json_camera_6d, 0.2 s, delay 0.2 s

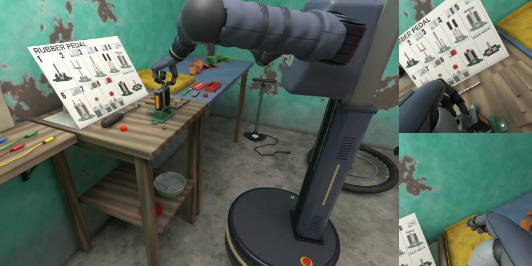R -9 -475 1086, -76 65 -5, -48 -49 73, 96, tips 15 -12 123, 21 106 124, 4 106 125, -13 107 122, -28 104 102. L -133 -180 887, -4 83 55, 96 19 -21, 0, tips 18 -35 107, 19 -55 108, 7 -45 65, -10 -43 57, -22 -42 52. Base. Camera 1190, 3 -88 -48
{"right": {"position": [-0.009, -0.475, 1.086], "rotation": [-0.449, -0.577, -0.683, -0.475, -0.493, 0.729], "gripper": 0.096, "thumb": [0.015, -0.012, 0.123], "index": [0.021, 0.106, 0.124], "middle": [0.004, 0.106, 0.125], "ring": [-0.013, 0.107, 0.122], "little": [-0.028, 0.104, 0.102]}, "left": {"position": [-0.133, -0.180, 0.887], "rotation": [0.279, -0.522, 0.806, 0.959, 0.189, -0.210], "gripper": 0.000, "thumb": [0.018, -0.035, 0.107], "index": [0.019, -0.055, 0.108], "middle": [0.007, -0.045, 0.065], "ring": [-0.010, -0.043, 0.057], "little": [-0.022, -0.042, 0.052]}, "base": [0.000, 0.000, 0.000]}

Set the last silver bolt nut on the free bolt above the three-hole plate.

{"right": {"position": [-0.009, -0.474, 1.086], "rotation": [-0.450, -0.577, -0.682, -0.475, -0.493, 0.729], "gripper": 0.096, "thumb": [0.015, -0.012, 0.123], "index": [0.021, 0.106, 0.124], "middle": [0.004, 0.106, 0.125], "ring": [-0.013, 0.107, 0.122], "little": [-0.028, 0.104, 0.102]}, "left": {"position": [-0.135, -0.181, 0.890], "rotation": [0.807, -0.296, 0.511, 0.590, 0.419, -0.690], "gripper": 0.000, "thumb": [0.018, -0.040, 0.105], "index": [0.020, -0.051, 0.106], "middle": [0.007, -0.044, 0.065], "ring": [-0.010, -0.042, 0.057], "little": [-0.022, -0.042, 0.052]}, "base": [0.000, 0.000, 0.000]}
